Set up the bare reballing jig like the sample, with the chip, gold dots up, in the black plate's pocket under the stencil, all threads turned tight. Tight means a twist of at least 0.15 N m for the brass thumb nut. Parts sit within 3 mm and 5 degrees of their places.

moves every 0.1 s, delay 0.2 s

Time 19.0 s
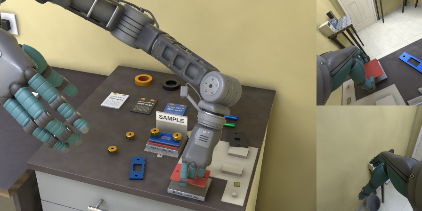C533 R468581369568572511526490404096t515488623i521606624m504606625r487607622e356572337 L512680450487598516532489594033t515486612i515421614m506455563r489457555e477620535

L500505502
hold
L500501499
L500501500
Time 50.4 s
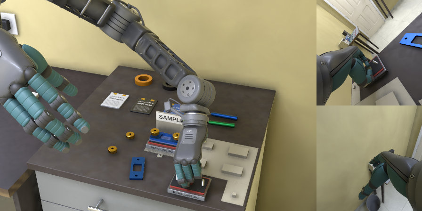C533 R468581369568572511526490404096t515488623i521606624m504606625r487607622e356572337 L514686449518597482536511593004t518467606i518441608m506455565r490458558e467622551

L499501502
hold
Li501505497
hold
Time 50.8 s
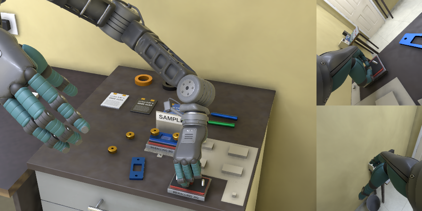C533 R468581369568572511526490404096t515488623i521606624m504606625r487607622e356572337 L514686450518597482536511593004t518467606i518441608m506455565r490458558e467622551

Lt500499499i501504498
Lt500499500i500501500
L500500500t500501500i500499500
Lt500504502i499497500
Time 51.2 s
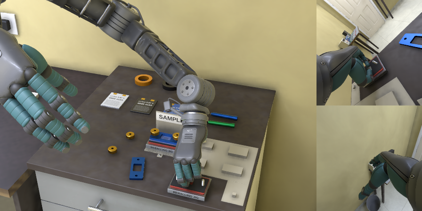C533 R468581369568572511526490404096t515488623i521606624m504606625r487607622e356572337 L514686450518597482536511593004t517466606i518441608m506455565r490458558e467622551

Lt500506502i499494500
Lt500507501i499492500m500501504r500501504
Lt500506500m500500506r500501505
L500499500t500505500i500497499m500500506r500502506
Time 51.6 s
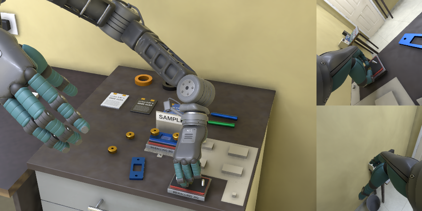C533 R468581369568572511526490404096t515488623i521606624m504606625r487607622e356572337 L514686450518597482536511593008t517469607i518438608m506455565r490458558e467622551

Lt500503499m500500505r500501505
L501497500m500501504
L502495500t500499499
L504491501r500500501
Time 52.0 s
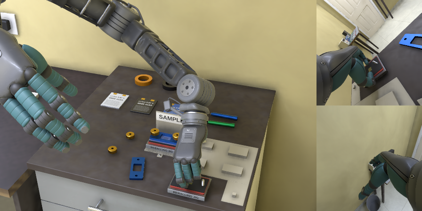C533 R468581369568572511526490404096t515488623i521606624m504606625r487607622e356572337 L514686450518597482536511593016t517475607i517432608m506456571r490460563e467622551

L506490501
L508489501
L509490501
L506493500
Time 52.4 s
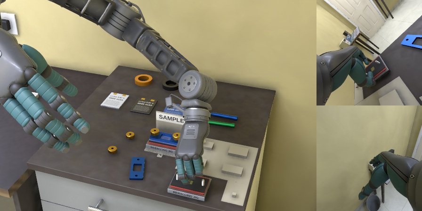C533 R468581369568572511526490404096t515488623i521606624m504606625r487607622e356572337 L515683450518597482536511593015t518475606i517432608m506457574r490460566e468621551

hold
hold
hold
hold
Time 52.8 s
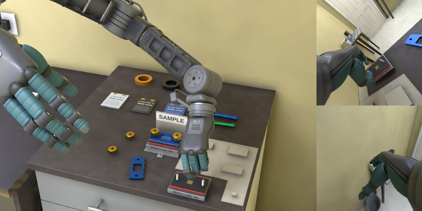C533 R468581369568572511526490404096t515488623i521606624m504606625r487607622e356572337 L518680450518597482536511593015t518475606i517432608m506457574r490460566e469620551

L501491503500498499500t499506500i499494500
L501482506499496498500t498513507i498483510
L503477511499492497500t499518515i498474518
L503479515498489497500t499526517i499469514
L504480520497486495500t501525510
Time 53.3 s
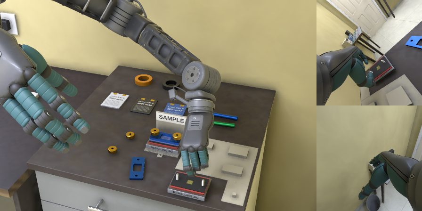C533 R468581369568572511526490404096t515488623i521606624m504606625r487607622e356572337 L518677451520596482534511594023t517480607i516426610m506457574r490460566e469618553

L505482524496483494500t500518503
L506485528495480495500t499508500
L506489529494479496500e497450527
L505492525494482498500e499455519
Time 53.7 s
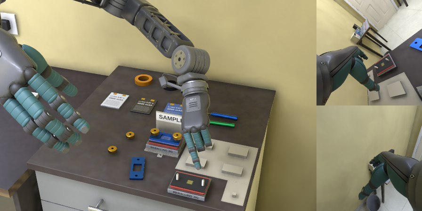C533 R468581369568572511526490404096t515488623i521606624m504606625r487607622e356572337 L520668459529594483516513598068t517508624i515395624m506457574r490460566e467607565

L503495519494485499500e490483514
L504497519495485500500t500501500
L505500526495482501500
L507502532495479502500
